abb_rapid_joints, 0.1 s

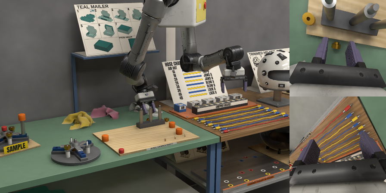R joints -3 -2 -139 106 3 -110 35, -253 0 222, -4 -4 -100, 96 26 -5, 94. L joints 25 -2 -89 67 46 -97 -144, 192 -41 65, -40 36 -85, 67 74 0, 43. Torso joints 604. Base. Camera -420 1914 672, 30 -92 -25, -95 -30 -2
T_ROB_R: MoveAbsJ [-3.5,-2.2,-139.3,106.3,3.1,-109.9,35.4], vmax, fine, tool0;
T_ROB_R: g_MoveTo 94.0;
T_ROB_L: MoveAbsJ [24.7,-2.1,-89.4,66.8,45.7,-97.1,-143.9], vmax, fine, tool0;
T_ROB_L: g_MoveTo 42.6;
Set_torso [604.0];
Set_base [0.0,0.0,0.0];

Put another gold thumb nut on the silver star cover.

T_ROB_L: MoveAbsJ [24.7,-1.9,-89.4,66.9,45.5,-96.7,-143.9], vmax, fine, tool0;
Set_base [-0.1,-0.1,0.0];
